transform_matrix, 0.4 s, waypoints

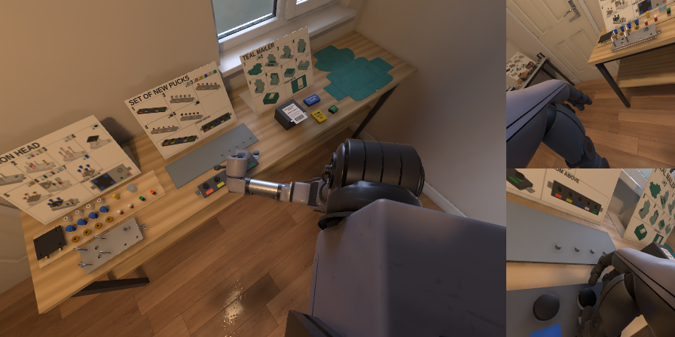R 348 -464 22, -1 2 -100, 17 -99 -2, 18, tips 15 23 108, 23 69 109, 5 43 70, -11 40 63, -27 38 56. L 320 310 187, 0 0 -100, -100 0 0, 96, tips 15 12 123, 26 -105 124, 5 -106 125, -16 -106 122, -40 -102 103. Base. Camera 175 -60 865, 11 -43 -89, -97 -25 0
right matrix: 0.985 0.171 -0.007 0.348 0.171 -0.985 0.020 -0.464 -0.004 -0.021 -1.000 0.022; gripper: 0.018; thumb: 0.015 0.023 0.108; index: 0.023 0.069 0.109; middle: 0.005 0.043 0.070; ring: -0.011 0.040 0.063; little: -0.027 0.038 0.056
left matrix: 0.000 -1.000 -0.001 0.320 -1.000 0.000 -0.001 0.310 0.001 0.001 -1.000 0.187; gripper: 0.096; thumb: 0.015 0.012 0.123; index: 0.026 -0.105 0.124; middle: 0.005 -0.106 0.125; ring: -0.016 -0.106 0.122; little: -0.040 -0.102 0.103
base: 0.000 0.000 0.000

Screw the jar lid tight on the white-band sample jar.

right matrix: 0.449 0.893 -0.020 0.352 0.894 -0.449 0.010 -0.466 0.000 -0.022 -1.000 0.023; middle: 0.005 0.044 0.074; ring: -0.011 0.040 0.065; little: -0.027 0.038 0.059
left matrix: 0.001 -1.000 0.000 0.320 -1.000 -0.001 0.000 0.310 0.000 0.000 -1.000 0.187
